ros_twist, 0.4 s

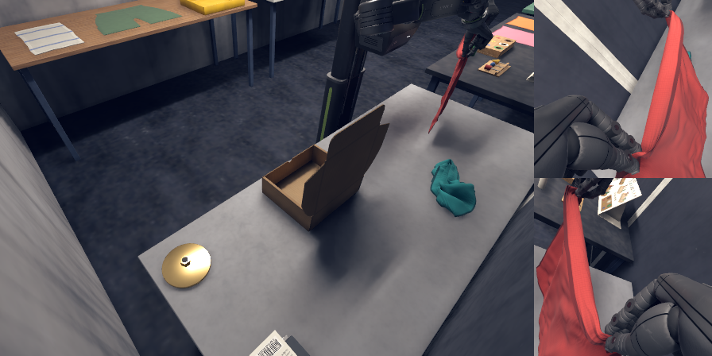R 415 -119 378, 0 0 -100, 50 87 0, 0, tips 12 31 106, 20 39 105, 7 41 106, -9 36 47, -18 35 43. L 349 126 378, 0 0 -100, -86 50 0, 0, tips 11 -32 106, 22 -42 105, 7 -45 106, -8 -36 47, -18 -35 43. Base. Camera 694 -1319 796, -51 48 -71, 68 74 1

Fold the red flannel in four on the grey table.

right_twist: {linear: {x: 0.024, y: 0.005, z: -0.047}, angular: {x: 0.00, y: 0.00, z: 0.00}}
right_gripper: {position: 0.001}
right_thumb: {thumb_x: 0.000, thumb_y: 0.000, thumb_z: 0.000}
right_index: {index_x: 0.000, index_y: 0.000, index_z: 0.000}
right_middle: {middle_x: 0.000, middle_y: 0.000, middle_z: 0.000}
right_ring: {ring_x: 0.000, ring_y: 0.000, ring_z: 0.000}
right_little: {little_x: 0.000, little_y: 0.000, little_z: 0.000}
left_twist: {linear: {x: 0.025, y: 0.006, z: -0.047}, angular: {x: 0.00, y: 0.00, z: 0.00}}
left_gripper: {position: 0.000}
left_thumb: {thumb_x: 0.000, thumb_y: 0.000, thumb_z: 0.000}
left_index: {index_x: 0.000, index_y: 0.000, index_z: 0.000}
left_middle: {middle_x: 0.000, middle_y: 0.000, middle_z: 0.000}
left_ring: {ring_x: 0.000, ring_y: 0.000, ring_z: 0.000}
left_little: {little_x: 0.000, little_y: 0.000, little_z: 0.000}
cmd_vel: {linear: {x: 0.000, y: 0.000}, angular: {z: 0.000}}
